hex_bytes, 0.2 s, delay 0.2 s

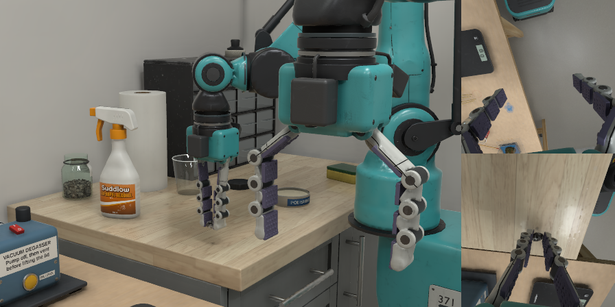R -30 326 1052, 0 100 1, 76 1 -65, 19. L 87 189 511, 0 100 0, 81 0 -58, 116. Camera 377, 0 20 98, 100 0 0

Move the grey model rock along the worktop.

7ED80387380B81180FE7C7FF7FC801800800800000
